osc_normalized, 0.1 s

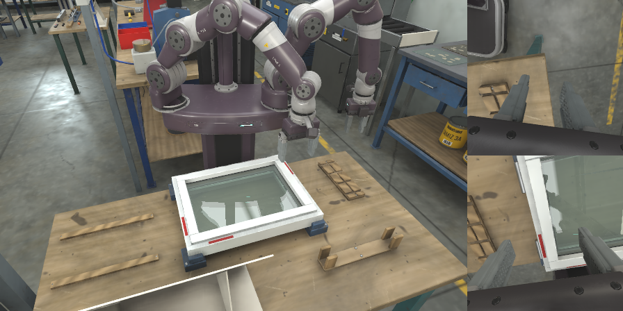R 261 224 192, 1 0 -100, 29 -96 1, 89. L 6 500 119, -1 1 -100, 1 100 1, 44. Base. Camera 975 41 741, -79 -1 -61, 0 100 -1

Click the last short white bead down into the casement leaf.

[0.000, 0.003, 0.007, 0.000, 0.000, 0.000, -1.00, 0.000, 0.000, 0.000, 0.000, 0.000, 0.000, 0.06, 0.000, 0.000, 0.000]
